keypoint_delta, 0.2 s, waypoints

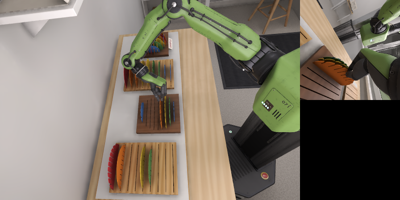R -57 717 451, 3 82 -57, 98 -13 -13, 0, tips 15 39 124, 17 51 126, 7 44 66, -10 42 59. Base. Camera 843, -13 84 53, 99 15 0

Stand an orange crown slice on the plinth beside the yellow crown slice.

R499501497502502502502502502t501508497i501495499m500500501r500499501 B500500500
